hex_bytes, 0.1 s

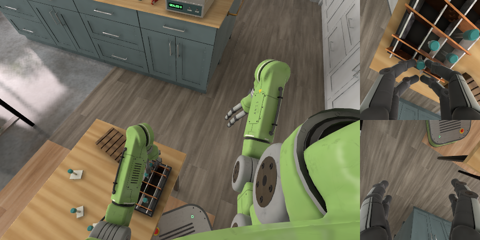R 276 621 398, 0 100 0, -99 0 -14, 126, tips 18 -74 147, 18 74 147, -18 74 147, -18 -74 147. L -133 768 265, 0 100 0, -98 0 -18, 17, tips 18 17 147, 18 -16 147, -18 -9 144, -18 8 144. Base. Camera 1593, 0 84 54, 100 0 0

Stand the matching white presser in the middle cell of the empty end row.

800800800800800800000800800800800800800800800800800800800800800800800800800D168008008008007ED8008007EC80680081B806800800800
